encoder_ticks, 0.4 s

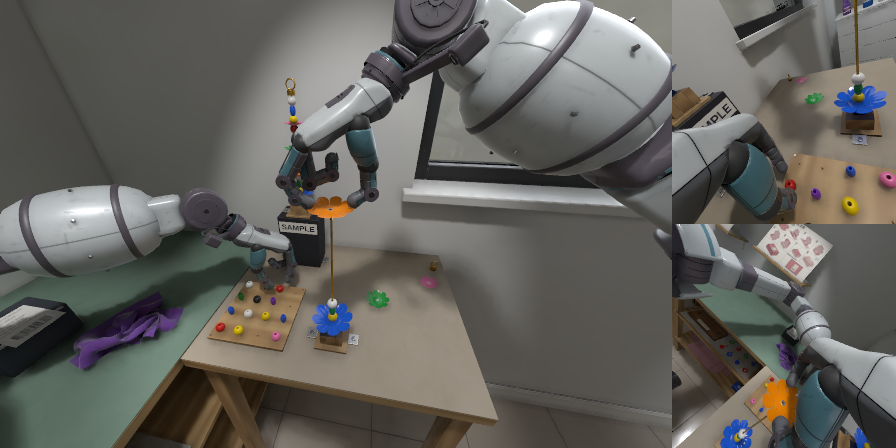R joints 127 28 -60 107 115 -83 -20, 567 76 1124, 0 1 -100, -26 96 1, 30, tips 23 24 138, 24 92 139, 9 56 79. L joints 120 69 -89 114 99 -52 -7, 670 240 847, -11 -9 -99, -65 76 0, 13, tips 21 -35 153, 23 -82 155, 9 -55 93. Torso joints 295. Base. Head 10 30. Camera 263 15 1270, 85 15 -50, 17 -99 0
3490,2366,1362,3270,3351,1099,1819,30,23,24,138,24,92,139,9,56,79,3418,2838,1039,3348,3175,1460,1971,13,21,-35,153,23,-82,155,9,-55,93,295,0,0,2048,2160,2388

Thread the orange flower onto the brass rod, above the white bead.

3485,2367,1361,3270,3348,1100,1816,15,24,29,137,25,87,137,9,55,79,3417,2838,1039,3347,3175,1461,1971,13,21,-35,153,23,-82,155,8,-55,92,295,0,0,2048,2160,2388
